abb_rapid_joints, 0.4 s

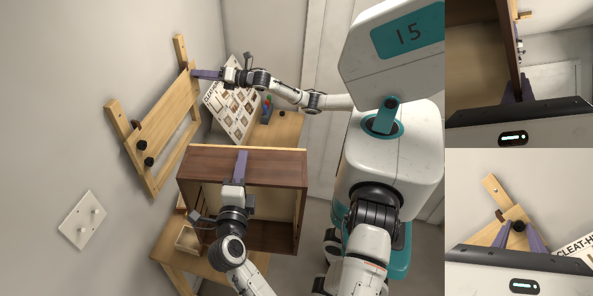R joints 57 24 -34 101 3 -57 83, 723 -165 474, 100 9 0, 7 -72 -69, 42. L joints -3 72 28 120 153 -57 37, 376 203 494, 26 -97 0, 0 0 100, 12. Torso joints 394. Base. Camera 156 656 1040, 37 -60 -70, -90 -42 -11
T_ROB_R: MoveAbsJ [56.8,24.0,-34.4,100.5,2.5,-56.9,83.3], vmax, fine, tool0;
T_ROB_R: g_MoveTo 41.9;
T_ROB_L: MoveAbsJ [-2.8,72.1,28.4,120.1,153.3,-57.2,37.5], vmax, fine, tool0;
T_ROB_L: g_MoveTo 11.9;
Set_torso [393.6];
Set_base [0.0,0.0,0.0];

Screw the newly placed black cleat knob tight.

T_ROB_R: MoveAbsJ [67.9,34.9,-52.1,100.9,5.1,-55.5,51.4], vmax, fine, tool0;
T_ROB_L: MoveAbsJ [-2.8,71.9,28.7,120.4,153.7,-56.9,37.6], vmax, fine, tool0;
T_ROB_L: g_MoveTo 0.0;
